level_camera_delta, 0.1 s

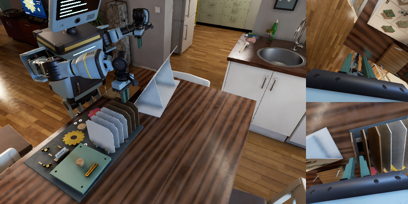R -141 603 775, 0 100 0, -50 0 -87, 16. L -93 563 1337, 1 100 -1, -17 -1 -99, 29. Base. Camera 780, 0 63 78, 100 0 0

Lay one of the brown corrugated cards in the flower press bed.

R497514501500500500500 L500500500 B500500500
